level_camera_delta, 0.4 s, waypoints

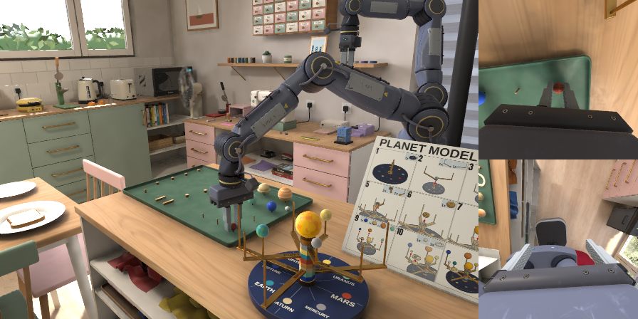R 422 69 1429, 0 100 0, 48 0 88, 110. L -30 452 871, 0 100 0, -84 0 -54, 20. Base. Camera 1317, -1 29 96, 100 3 0

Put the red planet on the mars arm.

R500500500500500500500 L509437488500500500494 B500500500
